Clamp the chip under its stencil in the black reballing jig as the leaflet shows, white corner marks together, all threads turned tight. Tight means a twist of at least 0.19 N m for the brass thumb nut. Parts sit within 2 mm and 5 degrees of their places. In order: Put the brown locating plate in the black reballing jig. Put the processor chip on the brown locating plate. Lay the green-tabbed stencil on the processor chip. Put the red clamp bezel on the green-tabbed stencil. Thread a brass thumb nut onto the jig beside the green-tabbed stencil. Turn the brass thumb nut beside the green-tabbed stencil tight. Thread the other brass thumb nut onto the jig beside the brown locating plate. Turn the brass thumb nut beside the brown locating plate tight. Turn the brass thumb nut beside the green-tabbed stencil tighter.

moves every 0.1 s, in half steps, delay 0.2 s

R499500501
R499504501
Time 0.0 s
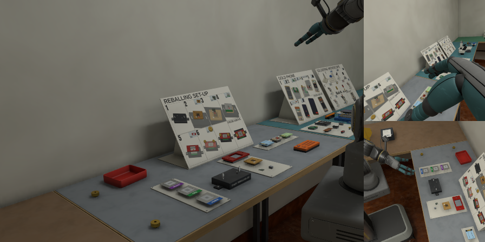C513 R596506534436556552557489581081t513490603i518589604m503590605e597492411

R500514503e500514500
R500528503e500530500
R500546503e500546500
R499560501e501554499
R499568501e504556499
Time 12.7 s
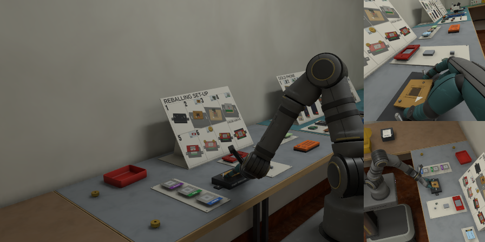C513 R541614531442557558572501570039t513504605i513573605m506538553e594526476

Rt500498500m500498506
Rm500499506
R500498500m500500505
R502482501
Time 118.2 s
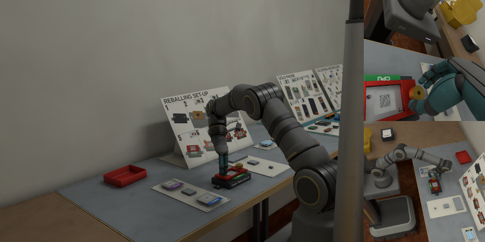C513 R531609524500600500504500400032t513517604i517561606m504562605e553543479

hold
R499498502502480501500
hold
R500498500500498500500
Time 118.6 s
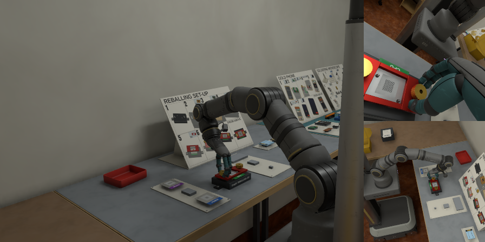C513 R530610525500600500540500408032t513517604i517561606m504562605e556545482

hold
Rt500503500i500496499m500498500
Rt500505500i500493499m500492500
Rt500505500m500490500
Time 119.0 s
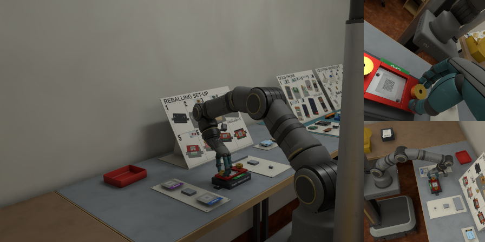C513 R530610525500600500541500409032t513517604i517561606m504562605e556545482

Rt500504500m500496500
Rt500499500i500501500m500498500
Rt500506498i500497499
Rt501513497i500493498m500497499
Rt501517495i500490497m500496498
R500500500500504500500m500496498
R500500500500522500500t502516495i500489497m500495498
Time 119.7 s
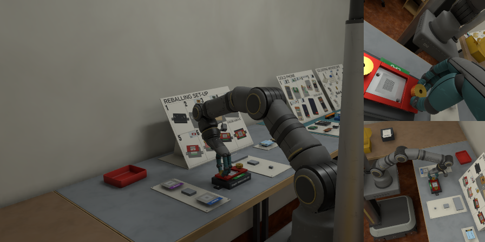C513 R530610525500600500541500409019t513523604i517555605m504554605e556545482

R501500498500546500500
R501500498500582500500
R501500498500614500500t502516495
R501500498500634500500
